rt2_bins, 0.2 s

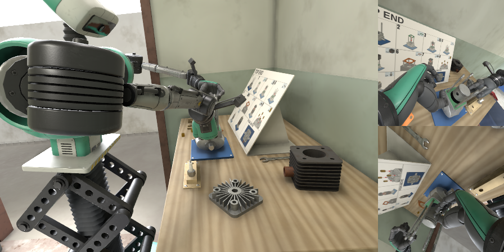R 423 52 129, 3 100 -4, 9 -5 -99, 4, tips 15 37 124, 24 54 125, 6 57 125, -10 42 58, -22 41 53. L 443 228 174, -14 -87 -47, -99 16 -1, 13, tips 17 -27 106, 17 -67 108, 6 -44 74, -10 -40 66, -22 -39 59. Base. Camera 387 -666 347, -5 95 -30, 100 2 -9

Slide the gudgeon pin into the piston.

0 128 132 129 128 128 128 255 128 127 128 128 128 128 128 128 128 129 128 129 128 128 129 128 128 128 128 128 128 220 128 128 128 128 128 128 128 128 128 128 128 128 128 128 128 128 128 128
